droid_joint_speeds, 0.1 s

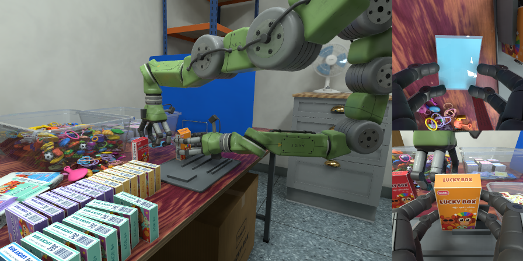R joints -35 -18 13 98 97 42 -28, 555 -37 59, 99 1 -15, 1 -100 1, 59, tips 18 -37 146, 18 38 146, -18 37 146, -18 -37 146. L joints -19 50 23 19 36 -111 40, 657 5 44, 0 1 -100, -97 26 0, 52, tips 18 34 132, 18 -33 131, -18 -25 129, -18 25 129. Torso joints 563. Base. Camera 98 622 269, 52 -83 -20, -85 -53 1

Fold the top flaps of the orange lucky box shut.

[0.00, 0.00, 0.00, 0.00, 0.00, 0.00, 0.00, 0.65, 0.000, 0.000, 0.000, 0.000, 0.000, 0.000, 0.000, 0.000, 0.000, 0.000, 0.000, 0.000, 0.00, -0.01, 0.38, -0.12, 0.20, -0.37, 0.20, 0.71, 0.000, 0.000, 0.000, 0.000, 0.000, 0.000, 0.000, 0.000, 0.000, 0.000, 0.000, 0.000, 0.000, 0.000, 0.000, 0.00]
